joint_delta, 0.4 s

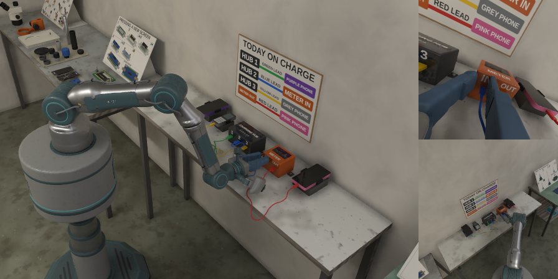R joints 35 70 89 129 70 8, 736 -267 910, 97 22 -11, 24 -96 13, 24. Torso joints 255. Base. Camera -7 -1445 2024, 31 74 -59, 92 -38 1

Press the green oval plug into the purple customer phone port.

R517458550485510497500 B500500500
